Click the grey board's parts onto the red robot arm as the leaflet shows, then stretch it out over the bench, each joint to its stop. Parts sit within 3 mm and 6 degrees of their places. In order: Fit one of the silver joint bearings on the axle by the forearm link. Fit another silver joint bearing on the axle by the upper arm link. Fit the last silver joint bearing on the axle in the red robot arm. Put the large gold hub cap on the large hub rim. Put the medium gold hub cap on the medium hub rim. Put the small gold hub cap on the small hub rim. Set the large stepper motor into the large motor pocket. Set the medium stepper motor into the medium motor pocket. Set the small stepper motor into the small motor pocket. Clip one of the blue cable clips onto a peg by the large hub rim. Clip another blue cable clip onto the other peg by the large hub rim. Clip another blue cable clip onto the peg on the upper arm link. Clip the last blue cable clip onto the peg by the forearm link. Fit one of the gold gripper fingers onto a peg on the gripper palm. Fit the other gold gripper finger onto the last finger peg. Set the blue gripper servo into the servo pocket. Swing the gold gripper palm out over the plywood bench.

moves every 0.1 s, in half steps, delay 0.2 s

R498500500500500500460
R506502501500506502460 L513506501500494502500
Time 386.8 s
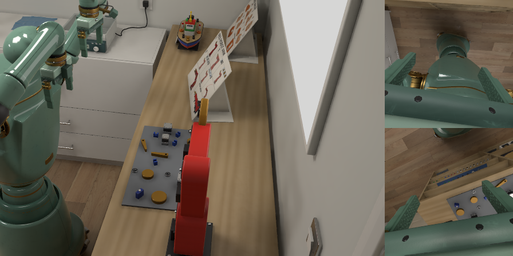C537 R405695545500600500528500596110e375670486 L421679603501600500472500404110e414659666

R516506499501516504460 L531516502501486504500
R528512498501526506468 L554528503499476506500
R534518497502532508500 L568538504500470508500
R536520498502536508500 L573544507502468510500
R538520496502538508500 L573550509504466509500
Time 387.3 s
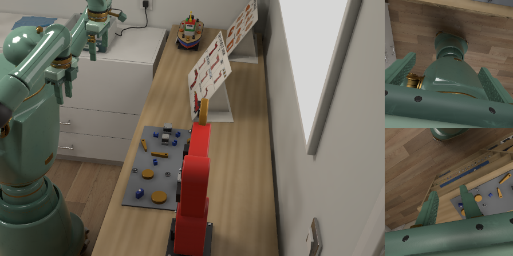C537 R410697545496600501543501590037e378671487 L431685604496600500487500401110e419663667

R538522494499538506500 L570552512504466507500
R536524495499538506500 L564554515506468507500
R536524495497538507500 L554548515506474507500
R535524493497538507500 L541538512503478505500
R533526491497538507500 L524524507502486502500
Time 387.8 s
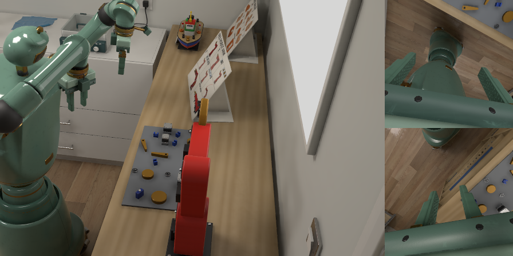C537 R420704543489599503571505570037e384675488 L449698607488599502516504401110e428671667

R533528491497536507500 L509510504
R533528491495536507500
R532530489495538507500 L498498500500500500500
R532530489495538507500
R532532487493538508500
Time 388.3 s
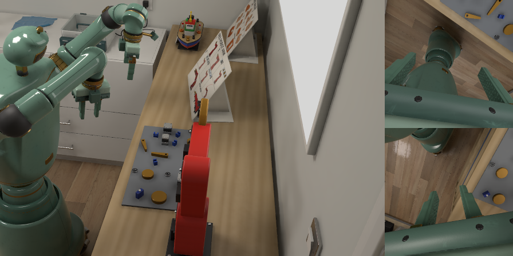C537 R429711541484599504590513542037e389679489 L452702608487599502522505403110e430673668

R530532488493536506500
R528534488493536506500
R528534486491536506500
R529534484491536506500
R527534484491536504500
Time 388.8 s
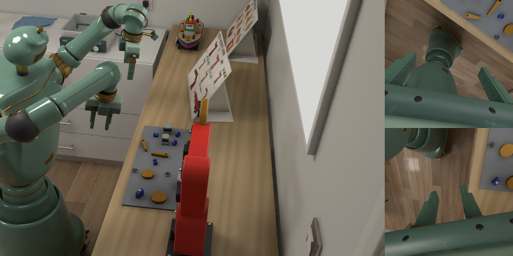C537 R437720537479598504597521509037e394684490 L452701608487599502522505403110e430673668

R525536482491538504500
R525536482489538504500
R523538483489536506500
R523536481489536504500e516528501
R522538479487536505500
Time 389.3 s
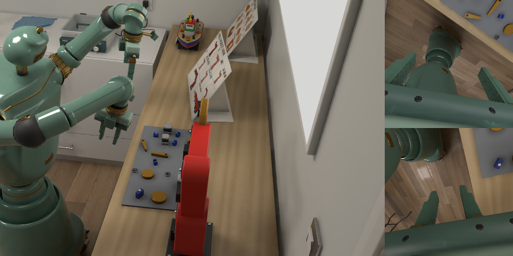C537 R444730532475597503593525474037e398689491 L452701608487599502522505403110e430673668

R522538479486536503500
R520538479486534503500
R518538478486534503500
R518538478486536503500
R516538478486536503500
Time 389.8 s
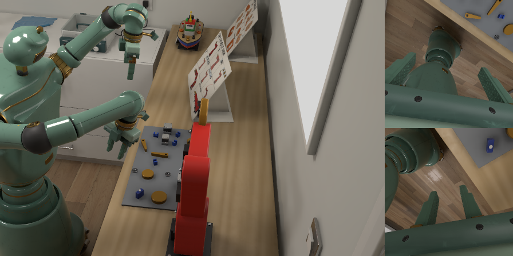C537 R450740527472596500579523443037e402696492 L452702608487599502522505403110e430673668

R515536476484532503500
R512530479486528501500
R509524484490522500500
R504516489494514499500
R501506496496506501500
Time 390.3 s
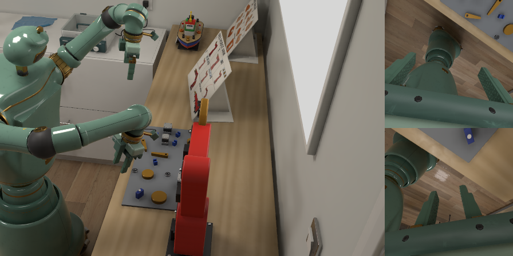C537 R454749521469595497559516421037e404701493 L452702608487599502522505403110e430673668

hold
hold
hold
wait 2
R498498500 L496498501
hold
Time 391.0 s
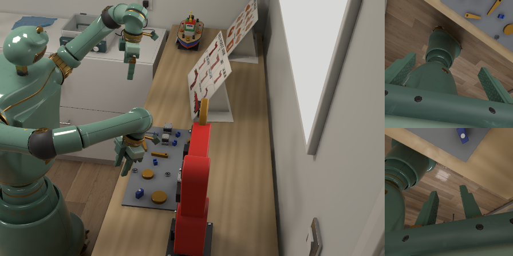C537 R454750520469595496557515419037e404701493 L452702608487599502522505403110e430673668

R498498500
hold
R498498500
hold
B502504500
B505510501
B508518502
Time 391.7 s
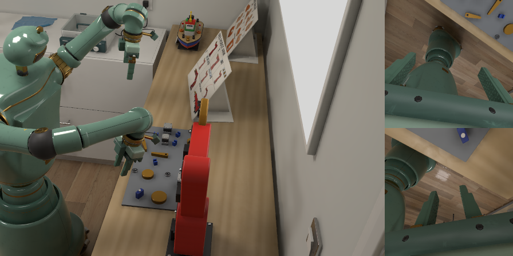C537 R454750521469595496557515419037e405701494 L452701608487599502522505403110e430673668

B510524503
B513530503
B515536504
B518542505
B520546505
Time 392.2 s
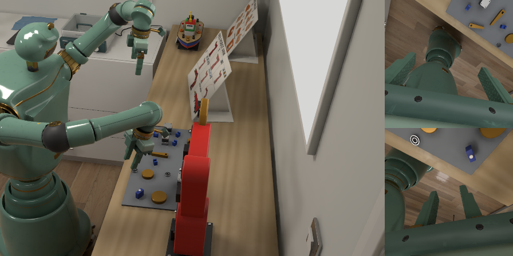C537 R464750533469595496558515420037e415701506 L461701621487599502523505403110e438673681

B521548505
B521550506
B522551506
B522552506
B522551506
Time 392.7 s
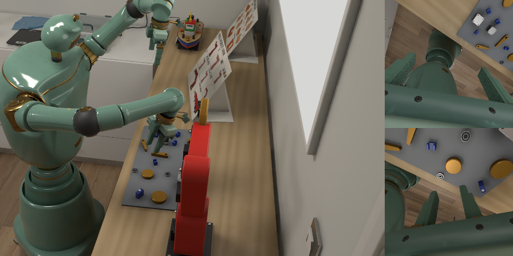C537 R482750557469595495559515421037e434701528 L478701645487599502525505403110e454673704

B521549505
L498498498 B520545505
B518541505
B515536504
B513530503
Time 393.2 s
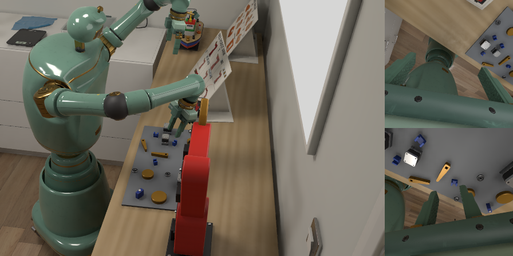C537 R500750581469595494561515422037e452701551 L494701668486599502527505404110e469673727

B510524503
B508517502
B505510501
hold
hold
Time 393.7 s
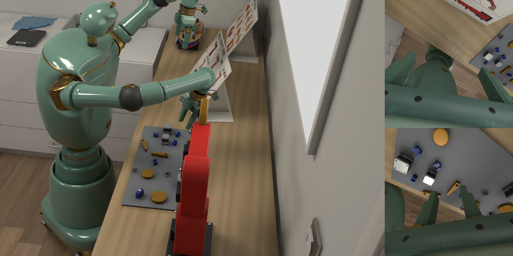C537 R508750592469595494562515423037e461701562 L501701679486599501528505404110e476673738

hold
hold
hold
E494501
E473504
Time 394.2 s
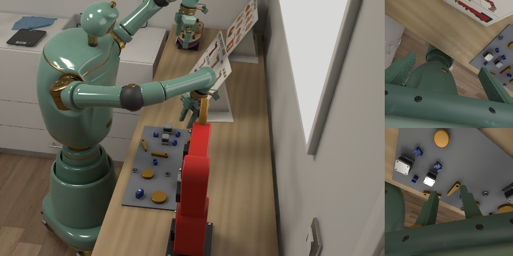C537 R508750592469595494562515423037e461701562 L501701679486599502528505404110e476673738

E441509
E411513
E395516
E400515
E426511
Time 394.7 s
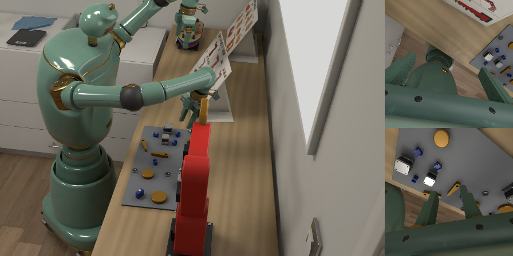C537 R508750592469595494562515423037e461701562 L501701679486599502528505404110e476673738

hold
hold
hold
hold
hold
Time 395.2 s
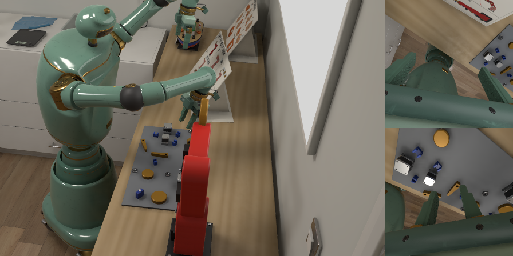C537 R508750592469595494562515423037e461701562 L501701679486599502528505404110e476673738

hold
R499494498
R495476488499506496500
R488458474498512491500
R478456450497516487500
R471468427498518486500
R468494414498518486500
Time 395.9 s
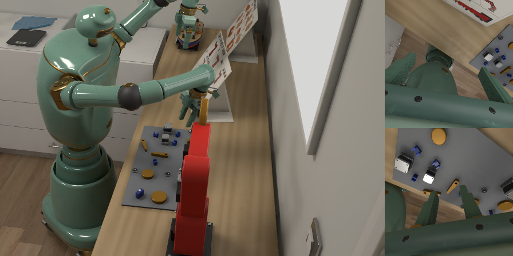C537 R507744588473596495558512419037e456697556 L501701679486599501528505404110e476673738

R467518412498520486500
R469540418498520486500
R473556426498520486500
R476568436498520486500
R479576442500518484500
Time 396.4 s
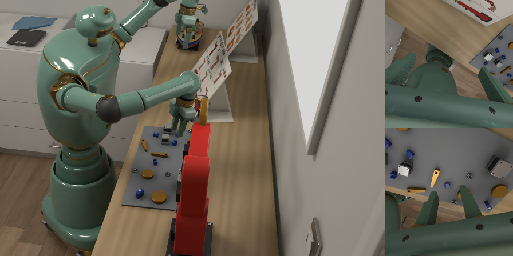C537 R499748567486599497544504410037e440704536 L501701679486599501528505404110e476673738

R484580451501518486500
R486578459502516487500
R491568471501514489500
R493552482501510492500
R496530493
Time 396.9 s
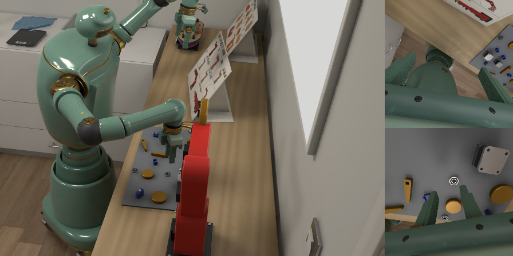C537 R494768554497600499530500404037e428718526 L501701679486599501528505404110e476673738

hold
R500500500500502500500
hold
R498498501500500500500
R498500501500498500492
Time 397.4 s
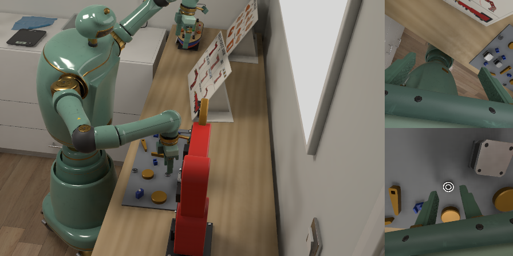C537 R494774552500600499525499403037e426720525 L501701679486599502528505404110e476673738

R498510501
R497522503
R498526501
R498526501500502500500
R498522501
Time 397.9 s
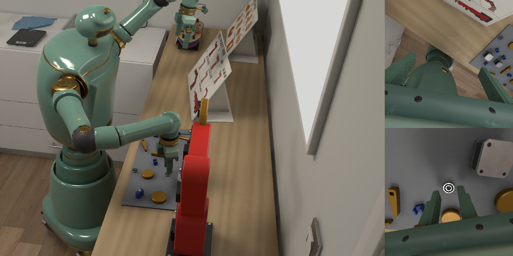C537 R494777552500600499526499404029e426722525 L501701679486599502528505404110e476673738

R498516501
R499508498
hold
hold
hold
